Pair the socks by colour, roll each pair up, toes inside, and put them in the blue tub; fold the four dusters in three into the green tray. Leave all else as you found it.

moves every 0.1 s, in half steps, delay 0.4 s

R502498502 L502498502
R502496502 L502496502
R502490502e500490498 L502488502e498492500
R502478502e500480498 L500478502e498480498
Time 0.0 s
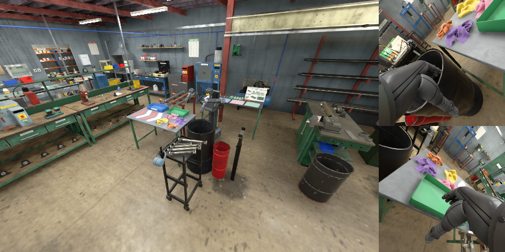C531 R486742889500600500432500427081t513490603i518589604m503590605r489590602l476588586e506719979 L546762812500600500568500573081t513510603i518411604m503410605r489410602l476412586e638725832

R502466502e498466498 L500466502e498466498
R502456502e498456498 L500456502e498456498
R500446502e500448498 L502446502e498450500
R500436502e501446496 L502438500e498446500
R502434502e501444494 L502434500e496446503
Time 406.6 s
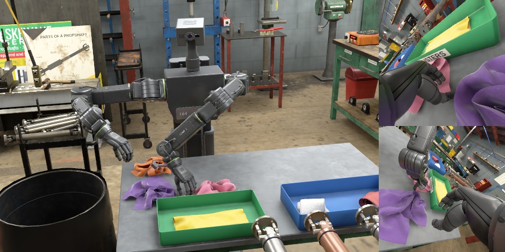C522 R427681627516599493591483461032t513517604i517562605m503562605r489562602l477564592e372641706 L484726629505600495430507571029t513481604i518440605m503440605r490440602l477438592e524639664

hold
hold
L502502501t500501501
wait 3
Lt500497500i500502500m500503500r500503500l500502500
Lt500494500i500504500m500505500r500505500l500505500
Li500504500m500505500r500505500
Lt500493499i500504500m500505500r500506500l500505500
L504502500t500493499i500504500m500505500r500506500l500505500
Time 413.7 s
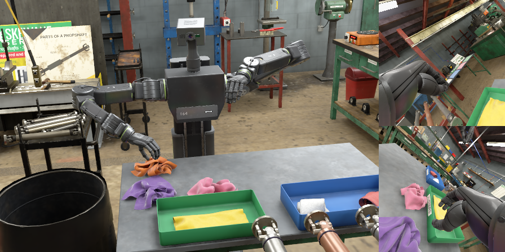C522 R455681628533594490590466472032t513517604i517562605m503562605r489562602l477564592e376638695 L531625624471579446537561570000t512463604i519457606m503458605r490458602l477456592e612603710

hold
hold
Li500503499
hold
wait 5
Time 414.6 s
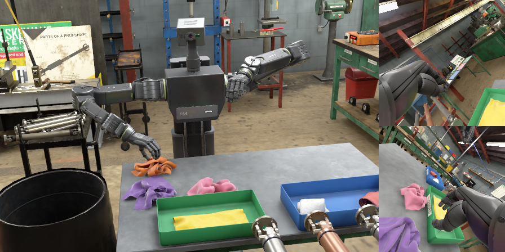C522 R455681627533594490590466472032t513517604i517562605m503562605r489562602l477564592e376638695 L531624624471579446538562569000t512463604i519457606m503459605r490458602l477456592e612603710

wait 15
Li500502499
hold
hold
R504500502501502503500 L505514507504500497500t500501499i500499500m500498500r500497501l499497500
R508502502502504505500 L511536510512498495500t500511501i500491501m500490501r499489501l499493500
R516504503503508508500 L517562515519498489500t500519501i500483501m500480502r500486501l500485500e508514497
R521506503504510511500 L521578517524500487500t500519501m500486500r500485500l500487500
R524508505505514513500 L524590519528500485500i499489499m500490499l500491500
R527510504506514516500 L524598519530500484500r500494499l501493499e509524486
R531510504506516516500 L524606519533500483500i499498499
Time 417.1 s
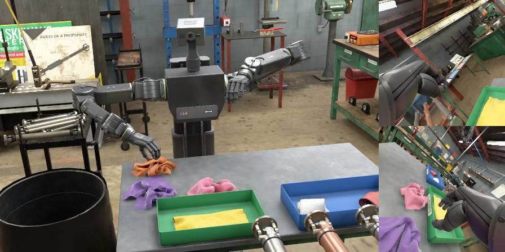C522 R455682627531595491590468471032t513517604i517562605m503562605r489562602l477564592e376637694 L532628625473581449538558572004t512468604i519452606m503453606r489451603l476451592e613604710

R532512502506516516500e518486469 L522612519533500483500e507534472
R536514504506518516500 L522614519534500481500t501499500l500499500e502532470
R536518504507520517500 L517616520534500481500e498532463
R538518503509522518500e532482453 L515614519534502481500e495536460
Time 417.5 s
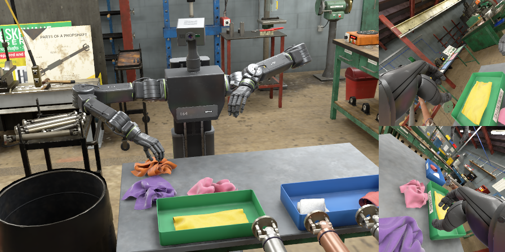C522 R459683628524597491590475464032t513517604i517562605m503562605r489562602l477564592e377635692 L536642628479589460542545579032t512483604i518438606m503440606r489439602l476439592e614606709

R539520501511522519500e537480447 L514612516533504483500
R541520502512524517500 L513606515530506484500
R538520503512524517500 L511600514528506485500e486536455
R536518504510522516500 L507592512525506485500e487538458
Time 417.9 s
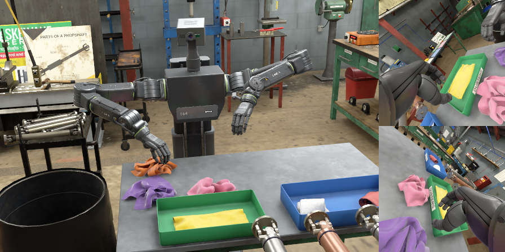C522 R465686628512599494587487452032t513517604i517562605m503562605r489562602l477564592e382631684 L540664631491598482546521586032t513483604i518438605m503439605r489438602l477436592e615614703

R532518502511518514500 L505580512522504486500
R524512501506514510500 L505558509516502490500
R513506502 L502530505
hold
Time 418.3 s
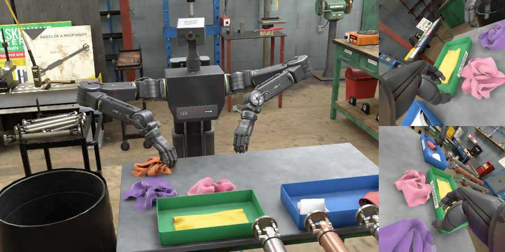C522 R470690628502600500581498442032t513517604i517562605m503562605r489562602l477564592e387628678 L542681634499600498550502587032t513483604i518438605m503439605r489438602l477436592e613617698

R500498504500500500500
hold
hold
hold
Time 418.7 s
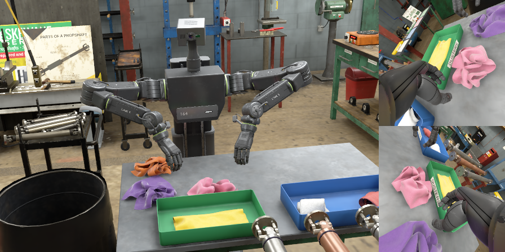C522 R475692628495600504575507434032t513517604i517562605m503562605r489562602l477564592e393626671 L543692635505599509551490585032t513483604i518438605m503439605r489438602l477436592e611622692

hold
hold
R498500504
hold
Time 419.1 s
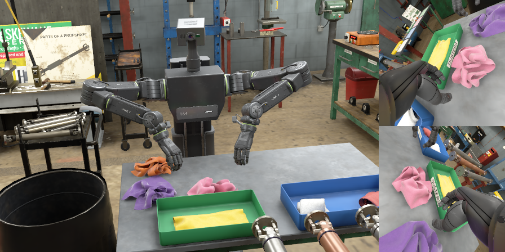C522 R475692628495600505575507435032t513517604i517562605m503562605r489562602l477564592e393626671 L543692636505599509551490585032t513483604i518438605m503439605r489438602l477436592e611622692

R499500502
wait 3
R488496503500498500500 L490500502498492499500i500501500l500501500
R475492501498496499500 L479500501497482501500
R463490502498494499500 L470500501497474501500
R459490502499494497500 L464498500496470500500
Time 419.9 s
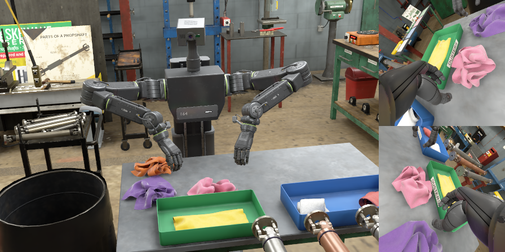C522 R475692628495600505575507435032t513517604i517562605m503562605r489562602l477564592e393626671 L543692635505599509551490585032t513483604i518438605m503439605r489438602l477436592e611622692

R457490501499494497500 L462498499496468500500
R455488500499494497500 L460500500496466500500
R453488501498492499500 L457502501495464502500
R453488501496492498500 L453502501493462501500
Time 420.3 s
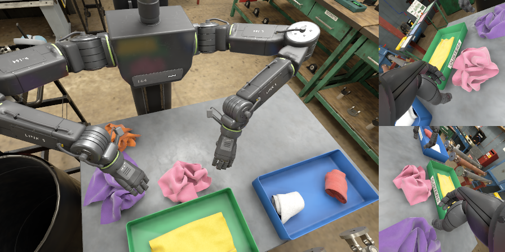C556 R470647296495600503589506455032t513517604i517562605m503562605r489562602l477564592e382582323 L536648318502600509521491597032t513483604i518439605m503439605r489438602l477437592e592577387

R453488491497490497500e466510529 L451504491493458499500e452496435
R452488490498490496500 L449504490493456499500e446496433
R452488490500490497500 L446506490494456501500e433490430
R453488491500492497500 L445506489494456501500e417476431
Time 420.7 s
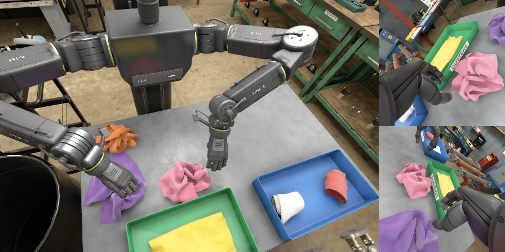C556 R462645294496600502591504459032t513517604i517562605m503562605r489562602l477564592e375585328 L529648316501600507500493600032t513483604i518439605m503439605r489438602l477437592e587577379

R455488492498492499500 L442506489494454501500e400460432
R455488492498490496500 L442506489494452498500e387454437
R457488493497490495500 L439508489494452498500e378462441
R458488492496492492500 L433512487495452496500e375476445
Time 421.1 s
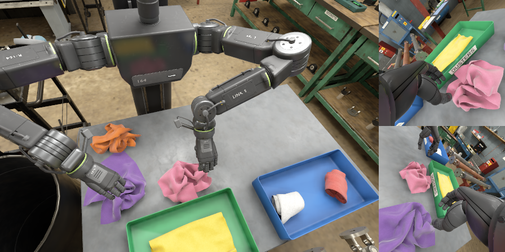C556 R454644292498600501593502464032t513517604i517562605m503562605r489562602l477564592e369587333 L520650314500600503474497597032t513483604i518439605m503439605r489438602l477437592e579576368

R461490494496492492500 L428516488495452496500e378500448
R461490494498492490500 L423522487495454496500e380520452
R465490495498492490500 L424526490495454496500e381524460
R468490495498492490500 L428532491495456496500e375520471
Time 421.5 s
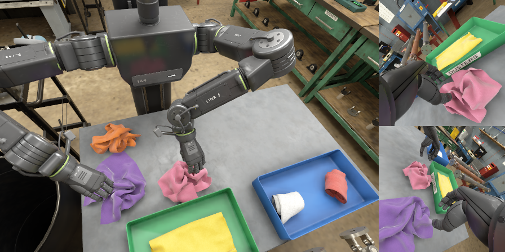C556 R446642290501600499595499469032t513517604i517562605m503562605r489562602l477564592e364591338 L510651311500600500448500586032t513483604i518439605m503439605r489438602l477437592e561569357

R471492495498492490500 L441536494495458496500e381516481
R474494497498492490500 L453538495495460496500e394520489
R477496497496494492500 L470542496497464497500e417528492
R481498498498494493500 L484548497497470497500e439536492
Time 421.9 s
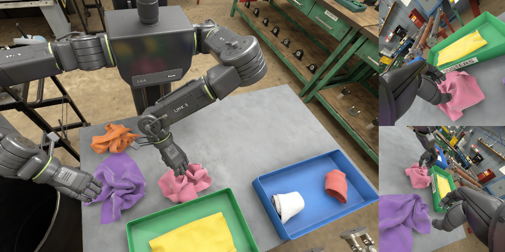C556 R439640288508600498596492474032t513517604i517562605m503562605r489562602l477564592e360594344 L495656308504600499424504565032t513483604i518439605m503439605r489438602l477437592e534571348

R484498497499494494500 L496560499497478500500
R488498498499494494500 L503570497497486500500
R491498498 L505580497499490502500
R493500499498496496500 L508576496500492500500e493574487
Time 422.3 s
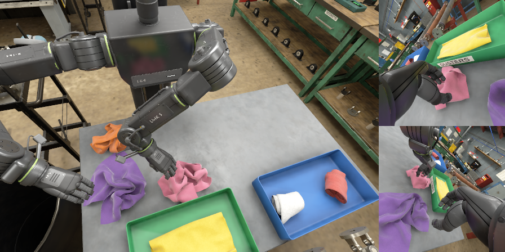C556 R435639287513599497597487478032t513517604i517562605m503562605r489562602l477564592e358596347 L489662307506600498413506548032t513483604i518439605m503439605r489438602l477437592e521573346

R494498501 L506554499
hold
hold
hold
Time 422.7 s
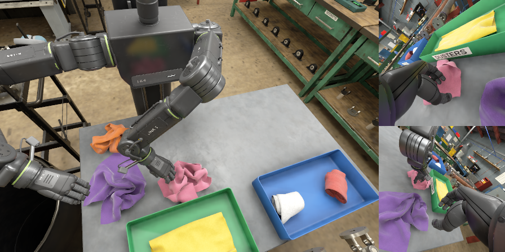C556 R433639286516599497597484481032t513517604i517562605m503562605r489562602l477564592e358597348 L489675306506600498409506540032t513483604i518439605m503439605r489438602l477437592e516582344

hold
Lm501500500
hold
L502500501
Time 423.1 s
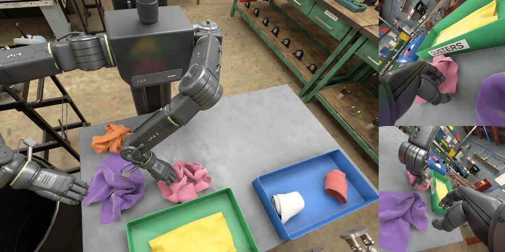C556 R432639286517598497597482482032t513517604i517562605m503562605r489562602l477564592e357597348 L489680306506600498408507538032t513483604i518439605m503439605r489438602l477437592e515589343

R503498503 L503500503
hold
hold
R502498504 Lm499500500
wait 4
L502500501
L502502501
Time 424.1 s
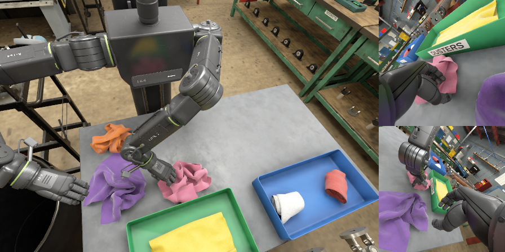C556 R432639286517598497597482482032t513517604i517562605m503562605r489562602l477564592e357597348 L489680306506600498408507538032t513483604i518439605m503439605r489438602l477437592e516589343

L502504501
L500506503
L502506504m501500500
hold
L503502503
L502500501
hold
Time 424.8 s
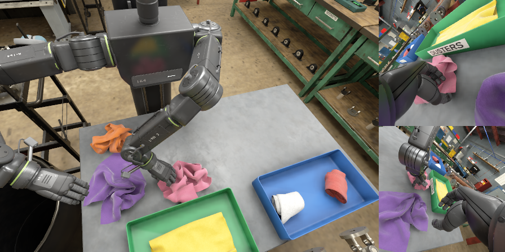C556 R432639286517598497597482482032t513517604i517562605m503562605r489562602l477564592e357597348 L490681306506600498408507539032t513483604i518439605m503439605r489438602l477437592e516590343

hold
hold
hold
L500502503
hold
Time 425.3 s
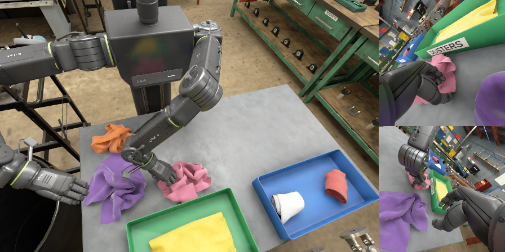C556 R432639286517598497597482482032t513517604i517562605m503562605r489562602l477564592e357597348 L490681306506600498408507538032t513483604i518439605m504439605r489438602l477437592e516590343

hold
L503502503m499500500
hold
Lt499500500
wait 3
Lt500495500i500505500m500505500r500505500l500505500
hold
Li500506500m500506500l500505500
L502504501t500495500i500506500m500506500r500504500l500505500
Li500506500m500506500r500504500l500505500
Lt500495500i500506500m500506500r500504500l500505500
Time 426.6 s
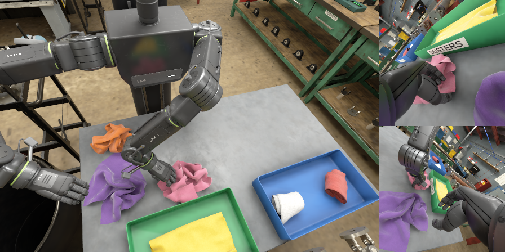C556 R432639286517598497597482482032t513517604i517562605m503562605r489562602l477564592e358597348 L490682306506600498408506539028t513482604i518441606m503441606r489441602l477440592e516590343

L503502503t500494500i500506500m500506500r500504500l500505500
Lt500494500i500506500m500506500r500504500l500505500
Lt500493500i500506500m500506500r500504500l500505500
L503504503t500493499i500506499m500506499r500504500l500505500
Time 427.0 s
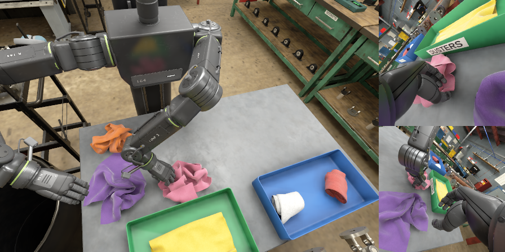C556 R432639286517598497597482482032t513517604i517562605m503562605r489562602l477564592e358597348 L489682306506600498408506539018t513479605i518449606m503448606r489446602l477446592e516591343

Lt500493499i500507498m500506499r500505500l501505500
Lt500493499m501506499r500505500l501505500
L502502501m501505500r500505500l500505500
Li499502500m500501500r500507500l500504500
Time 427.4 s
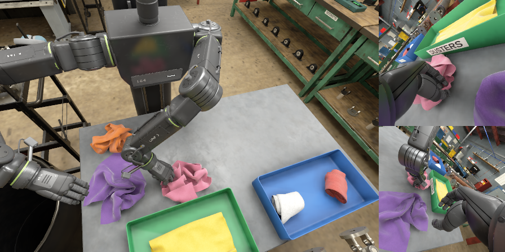C556 R432639286517598497597482482032t513517604i517562605m503562605r489562602l477564592e358597348 L490681306506600498408506539008t513475605i518455606m503454606r489450602l476451592e516590343

Lt501486496i498506498m500503498r500506500
Lt502479493i498510496m500505497
Lt503477491i499511495m501506497
hold
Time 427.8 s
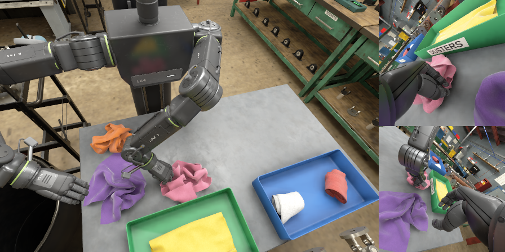C556 R432639286517598497597482482032t513517604i517562605m503562605r489562602l477564592e358597348 L490681306506600498408507538001t512473605i519458605m503460606r489457602l477458592e516591343

Lm501507497
hold
hold
L502504504t503478492
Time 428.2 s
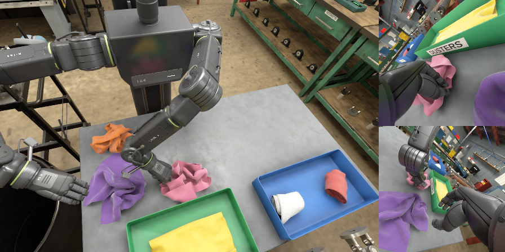C556 R432639286517598497597482482032t513517604i517562605m503562605r489562602l477564592e358597348 L489682305506600498408507539000t512471605i519459605m503460605r489461602l477460592e516591343

hold
L502502504
hold
hold
L502504504
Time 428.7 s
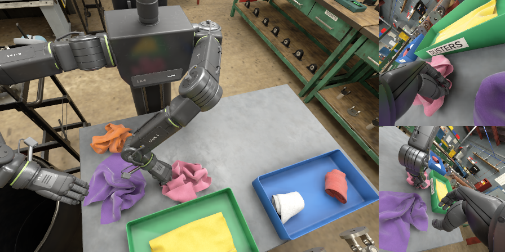C556 R432639286517598497597482482032t513517604i517562605m503562605r489562602l477564592e358597348 L490682305506600498408507539000t511470605i521462604m502460605r489461602l477460592e516591343

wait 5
L502484504500504500500
L503464505500508500500
L506440505498514499500t503479492
L508428506497518500500
L512420507498524499500
L515418507498530499500e546438514
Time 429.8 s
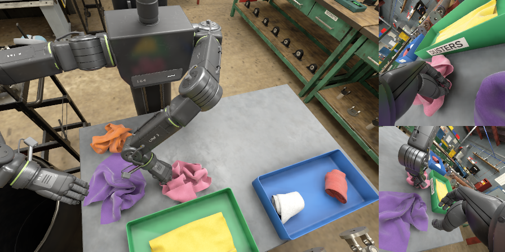C556 R432639286517598497597482482032t513517604i517562605m503562605r489562602l477564592e358597348 L490681306506600498408507539000t511469605i521462604m502460606r489462602l477460592e516590343

L521420506498534496500e554442516
L526424506498536496500e560448518
L528432507498534496500e560456518
L527442509498528499500e555466518
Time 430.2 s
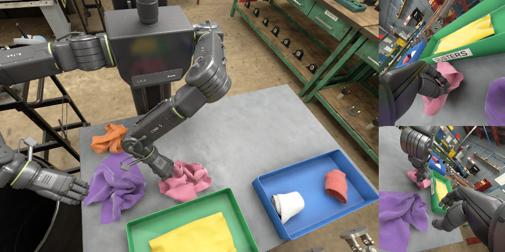C556 R432639286517598497597482482032t513517604i517562605m503562605r489562602l477564592e357597348 L491670306506600496413507548000t511468605i521462604m502459606r489462602l477460592e520580344

L518462507498518499500e537480512
hold
hold
hold
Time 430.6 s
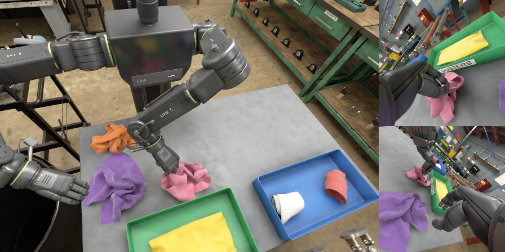C556 R433639286517598497597482482032t513517604i517562605m503562605r489562602l477564592e357597348 L495657307507600494425510565000t511468605i521462604m502459606r489462602l477460592e530571347

hold
hold
R505498504 L507486503498506499500
R506496505500500497500 L513470503497514497500e524484512
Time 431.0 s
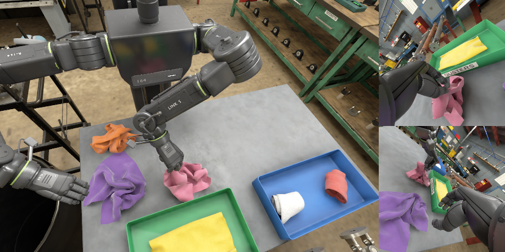C556 R432639286517598497597482482032t513517604i517562605m503562605r489562602l477564592e357597348 L497652307507599492430511571000t511468605i521462604m502459606r489462602l477460592e535568349

R509496505500498497500 L519456505493522497500e533472519
R511494506499498494500 L522452505493524497500e533460526
R512494507499498494500 L525446504491528495500e539460531
R512494507499498494500 L526442503492530494500t504480492
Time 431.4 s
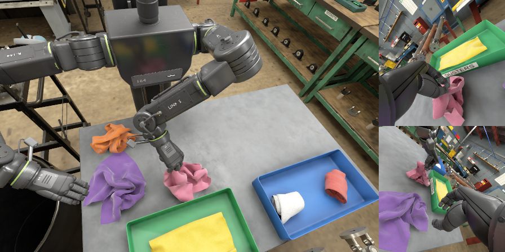C556 R433639286517598497597482482032t513517604i517562605m503562605r489562602l477564592e357597348 L497651307508599492431511572000t511468605i521462604m502459606r489462602l477460592e535567349

R514494508499498494500 L527436504491532495500
R517494508498498493500 L530432504491532495500
R518494509498498493500 L535428505491534495500
R520492511498498493500 L536426503489534494500
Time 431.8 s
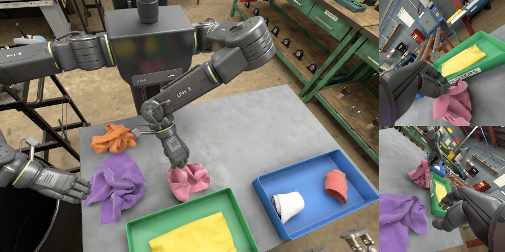C556 R434639287520598497596479483032t513517604i517562605m503562605r489562602l477564592e358596348 L501643307508599486443516581000t511468605i521462604m501459606r489462602l477460592e541561353

R520490511499498492500 L537424505487536494500e564464567
R522490510499498492500 L539422503487536494500
R522490510499496492500 L539420503485534496500
R525490510499496492500 L542420503483532499500
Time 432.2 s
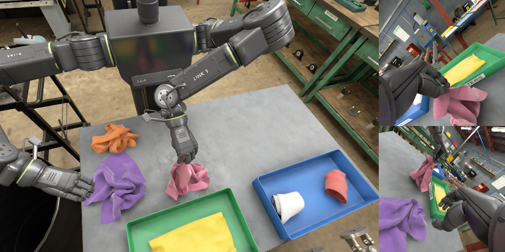C556 R437638288524597496596476485032t513517604i517562605m503562605r489562602l477564592e358597348 L506631307508597479461522589000t511468605i521462604m501459606r489462602l477460592e552554361

R527490509499496489500 L543420501480530499500
R529490508499496489500 L543422501480530499500e568504581
R529490508499496489500 L543424501480528499500e561508580
R529490508498496490500 L541424500482528501500e557512576
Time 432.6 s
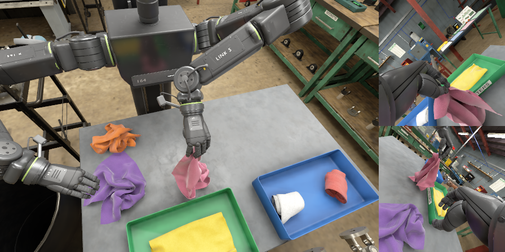C556 R441636289529596496595471487032t513517604i517562605m503562605r489562602l477564592e358596348 L512618307506595470481531593000t511468605i521462604m501459606r489462602l477460592e563549374

R529490508498496490500 L541428500482526501500e552516570
R531488507499496492500 L540430499483526502500e545518565
R529490505499496492500 L538436500484524500500
R526490506499496492500 L536438500484522500500e535526549
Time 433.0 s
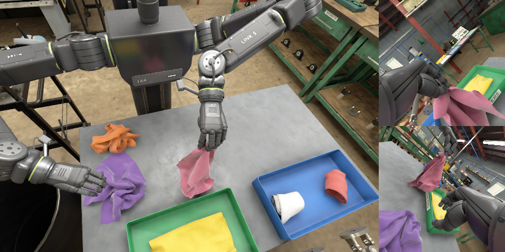C556 R446635290535594496593465489032t513517604i517562605m503562605r489562602l477564592e359596346 L519604306500591459498541591000t511468605i521462604m501459606r489462602l477460592e575549387

R525490507499498492500 L534444499486520502500e534532538
R523490506499498492500 L528450500487518500500e527528530
L520466501492512501500e516516518
R507496503
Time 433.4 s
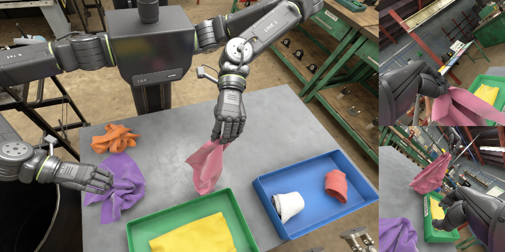C556 R451633291540592497591460492032t513517604i517562605m503562605r489562602l477564592e360595344 L525592306492587451511550586000t511468605i521462604m501459606r489462602l477460592e583552399

hold
hold
hold
hold
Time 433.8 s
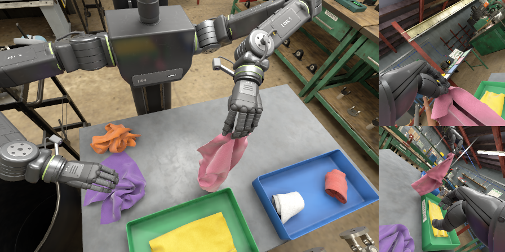C556 R455632291544590497590456493032t513517604i517562605m503562605r489562602l477564592e361595342 L530585305487583446519555581000t511467605i521462604m501459606r489462602l477460592e588556405

hold
L500498503
hold
hold
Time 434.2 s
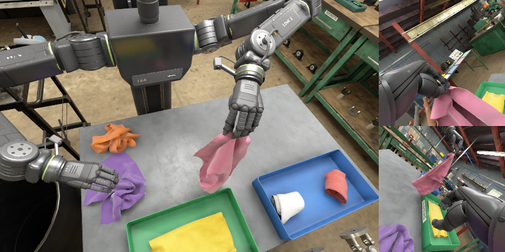C556 R455632291544590497590456493032t513517604i517562605m503562605r489562602l477564592e361595342 L530585305487583446519556581000t511467605i521462604m501459606r489462602l477460592e588556406

hold
hold
hold
hold
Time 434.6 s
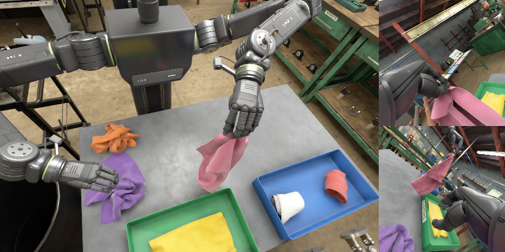C556 R455632291544590497590456493032t513517604i517562605m503562605r489562602l477564592e361595342 L530584305487583446519556581000t511467605i521462604m501459606r489462602l477460592e588556406

hold
hold
hold
hold
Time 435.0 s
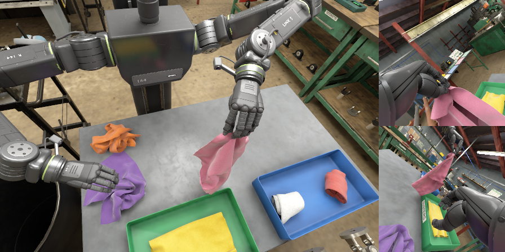C556 R455632291544590497590456493032t513517604i517562605m503562605r489562602l477564592e361595342 L530584305487583446519556581000t511467605i521462604m501459606r489462602l477460592e588556406

hold
hold
hold
hold
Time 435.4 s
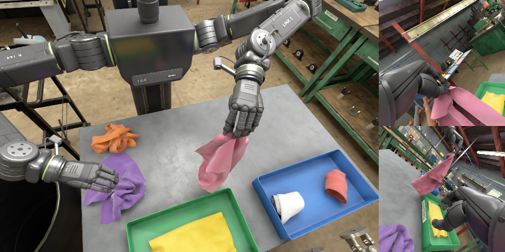C556 R455632291544590497590456493032t513517604i517562605m503562605r489562602l477564592e361595342 L530584305487583446519556581000t511467605i521462604m501459606r489462602l477460592e588556406

hold
hold
hold
hold
